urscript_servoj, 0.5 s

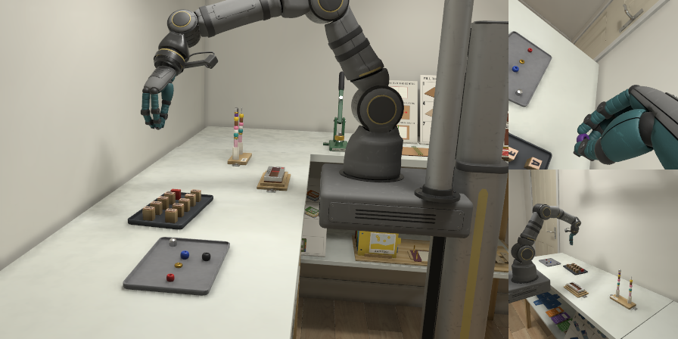R joints -7 23 9 86 34 53 -72, 511 207 1010, 1 0 -100, 35 94 0, 5, tips 12 30 105, 20 48 106, 5 47 106. Torso joints 517. Base. Camera 181 1262 1174, 12 -97 -23, -99 -13 3
servoj([-0.1177, 0.3989, 0.1504, 1.5078, 0.5901, 0.9248, -1.2559])
rq_move(239)
set_thumb([0.012, 0.030, 0.105])
set_index([0.020, 0.048, 0.106])
set_middle([0.005, 0.047, 0.106])
set_torso([0.517])
set_base([0.000, 0.000, 0.0000])

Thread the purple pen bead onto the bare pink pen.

servoj([0.0760, 0.3737, 0.0315, 1.5201, 0.6321, 0.9215, -1.2278])
rq_move(255)
set_thumb([0.014, 0.035, 0.104])
set_index([0.020, 0.044, 0.105])
set_middle([0.005, 0.045, 0.105])
